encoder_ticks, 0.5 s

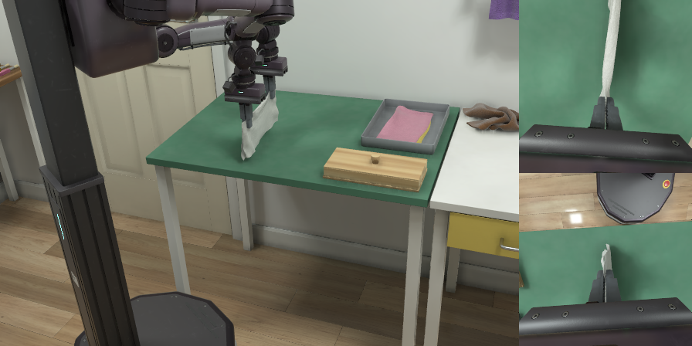R joints 79 6 -112 81 -66 -7 132, 423 10 119, -2 -2 -100, -55 83 0, 2. L joints 38 -2 -5 52 -67 -88 105, 583 113 134, 1 0 -100, -54 84 -1, 2. Torso joints 851. Base. Camera -430 -1384 862, 47 74 -49, 82 -57 -7
2943,2116,771,2968,1294,1970,3549,2,2481,2023,1989,2638,1284,1043,3247,2,851,0,0,2048

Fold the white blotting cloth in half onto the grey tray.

2989,2139,817,3012,1224,2006,3580,0,2500,1966,2086,2656,1236,933,3251,0,851,0,0,2048
